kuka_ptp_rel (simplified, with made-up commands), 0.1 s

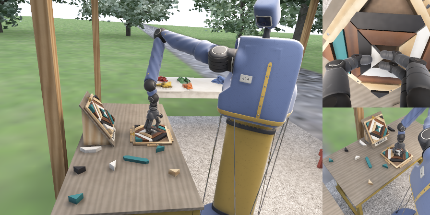R joints 60 116 -115 129 -41 -19 101, 128 -652 879, -4 1 -100, 99 -14 -4, 17, tips 0 -21 159, 15 19 160, -15 17 160. Torso joints 862. Base. Camera 1479 119 1659, -83 -44 -35, -49 87 6

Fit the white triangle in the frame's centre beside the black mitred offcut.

PTP_REL {A1 -0.04, A2 0.07, A3 0.13, A4 0.05, A5 -0.09, A6 0.05, A7 0.02}
GRIP(1.8)
SET_thumb({thumb_x 0.0, thumb_y -4.0, thumb_z 2.0})
SET_index({index_x 0.0, index_y 2.5, index_z 1.5})
SET_middle({middle_x 0.0, middle_y 1.5, middle_z 0.9})
